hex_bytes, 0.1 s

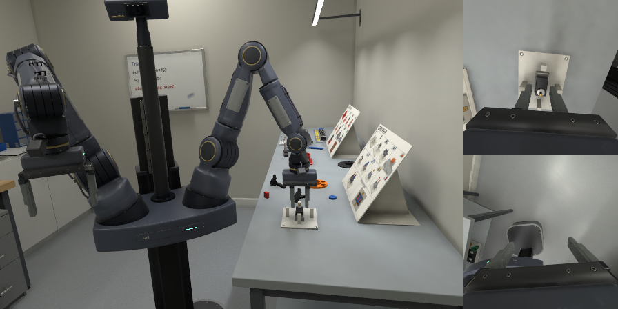R -379 252 641, 0 100 0, -95 0 -32, 110. L 209 452 1029, 0 100 1, -98 0 20, 36. Base. Camera 511, -1 25 97, 100 6 0

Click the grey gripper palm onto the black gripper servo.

7FD80480080080080000078779972E80F837659AC5800800800
